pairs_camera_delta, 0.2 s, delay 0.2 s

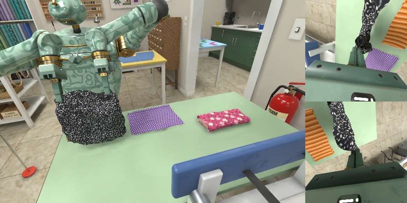R -351 -11 568, 15 98 10, 19 7 -98, 2. L -183 -40 605, 15 98 9, -20 -6 98, 2. Base. Camera 1338, -5 -86 -51

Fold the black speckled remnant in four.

R: position x=-5 y=-22 z=-5 rotation rx=-1.9 ry=+0.3 rz=-0.1 grip=+1 | L: position x=-5 y=-22 z=-5 rotation rx=-2.1 ry=+0.4 rz=-0.4 grip=+2
